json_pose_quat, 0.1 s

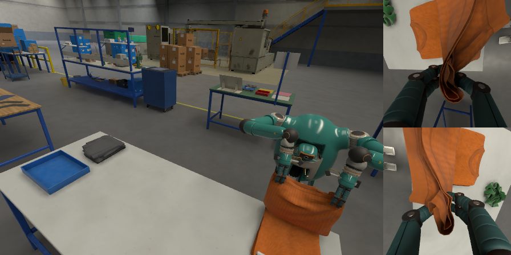R 558 -123 281, 29 5 -96, 94 17 29, 2, tips 0 -15 147, 12 4 146, -12 4 146. L 565 116 276, 29 -6 -95, -94 17 -30, 1, tips 0 12 147, 12 -7 147, -12 -5 147. Base. Camera 1399 -171 909, -78 -43 -45, -51 86 5
{"right": {"position": [0.558, -0.123, 0.281], "rotation": [0.095, 0.635, 0.758, 0.113], "gripper": 0.002, "thumb": [0.000, -0.015, 0.147], "index": [0.012, 0.004, 0.146], "middle": [-0.012, 0.004, 0.146]}, "left": {"position": [0.565, 0.116, 0.276], "rotation": [0.095, -0.635, 0.758, -0.117], "gripper": 0.001, "thumb": [0.000, 0.012, 0.147], "index": [0.012, -0.007, 0.147], "middle": [-0.012, -0.005, 0.147]}, "base": [0.000, 0.000, 0.000]}

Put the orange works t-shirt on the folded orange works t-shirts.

{"right": {"position": [0.570, -0.123, 0.272], "rotation": [0.092, 0.637, 0.757, 0.113], "gripper": 0.000, "thumb": [0.000, 0.020, 0.126], "index": [0.012, -0.021, 0.132], "middle": [-0.012, -0.019, 0.132]}, "left": {"position": [0.577, 0.116, 0.266], "rotation": [0.092, -0.635, 0.758, -0.114], "gripper": 0.000, "thumb": [0.000, -0.022, 0.126], "index": [0.012, 0.019, 0.133], "middle": [-0.012, 0.020, 0.132]}}
